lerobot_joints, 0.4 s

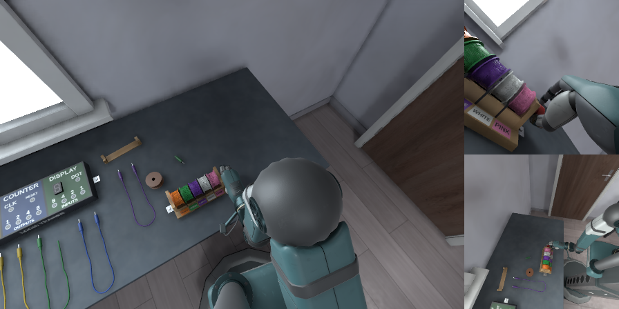R joints -93 46 138 -83 -2, 23 500 55, -1 66 -75, -6 75 66, 11, tips 15 28 124, 16 63 125, 7 44 64. Torso joints 604. Base. Head 72 63. Camera -40 232 735, 14 43 -89, 95 -32 0
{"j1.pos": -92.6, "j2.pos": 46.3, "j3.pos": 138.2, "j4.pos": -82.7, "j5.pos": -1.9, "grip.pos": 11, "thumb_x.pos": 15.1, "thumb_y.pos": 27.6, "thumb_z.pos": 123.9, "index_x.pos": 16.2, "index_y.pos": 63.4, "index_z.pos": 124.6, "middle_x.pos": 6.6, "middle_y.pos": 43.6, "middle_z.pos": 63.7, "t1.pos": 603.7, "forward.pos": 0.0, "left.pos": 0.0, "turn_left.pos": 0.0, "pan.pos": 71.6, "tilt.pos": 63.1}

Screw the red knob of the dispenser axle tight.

{"j1.pos": -92.9, "j2.pos": 29.6, "j3.pos": 126.2, "j4.pos": -16.6, "j5.pos": -6.3, "grip.pos": 0, "thumb_x.pos": 17.0, "thumb_y.pos": 50.1, "thumb_z.pos": 116.1, "index_x.pos": 18.9, "index_y.pos": 42.5, "index_z.pos": 116.8, "middle_x.pos": 6.6, "middle_y.pos": 44.6, "middle_z.pos": 62.7, "t1.pos": 603.3, "forward.pos": 0.0, "left.pos": 0.0, "turn_left.pos": 0.0, "pan.pos": 71.6, "tilt.pos": 63.1}
